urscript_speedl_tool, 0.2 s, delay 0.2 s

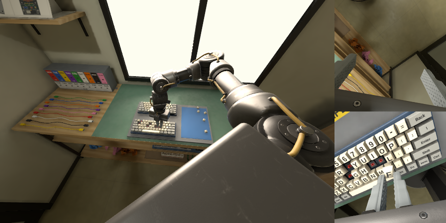R -48 589 382, -5 99 -15, 94 -1 -34, 13. L -585 260 2, 0 100 0, -84 0 -54, 110. Head -33 50. Camera 1455, 0 77 64, 100 0 0

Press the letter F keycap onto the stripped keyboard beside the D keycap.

speedl(in_tool([0.009, -0.107, 0.042, -0.04, 0.02, -0.32]), a=5) # right
rq_move(247) # right
speedl(in_tool([0.000, 0.000, 0.000, 0.00, 0.00, 0.00]), a=5) # left
rq_move(0) # left
set_head([0.00, 0.00])
